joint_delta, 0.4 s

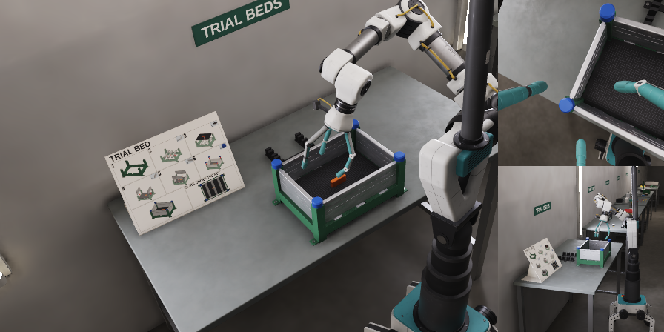R joints 128 5 -87 103 -70 73 29, 331 228 278, 20 29 -93, -26 -90 -34, 107, tips 0 -60 199, 52 30 199, -52 30 200. Torso joints 306. Base. Camera -549 1072 1368, 63 -42 -66, -65 -75 -14

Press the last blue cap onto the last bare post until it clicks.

R503529506530482484511501t500500500i500500500m500500500 B500500500
